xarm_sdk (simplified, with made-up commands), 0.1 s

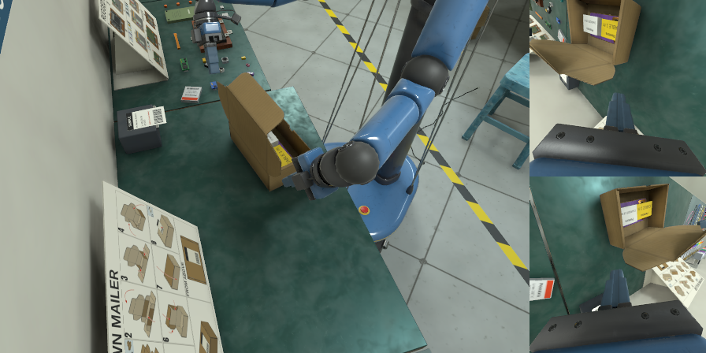R 564 -158 181, 19 61 -77, -5 79 61, 0. L 572 296 180, 23 -59 -77, -3 79 -61, 0. Base. Camera 855 728 870, -27 -54 -80, -88 47 -2
right.set_servo_cartesian([564.4, -158.5, 181.5, 141.6, 10.3, 175.7])
right.set_gripper_position(0)
left.set_servo_cartesian([572.4, 295.8, 179.7, -141.7, 9.5, -170.3])
left.set_gripper_position(0)
base.move(0.0, 0.0, 0.0)

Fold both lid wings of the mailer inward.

right.set_servo_cartesian([589.5, -156.3, 179.1, 141.2, 9.2, 175.2])
left.set_servo_cartesian([572.6, 296.5, 179.0, -141.6, 9.4, -170.3])
base.move(0.1, 0.1, 0.0)
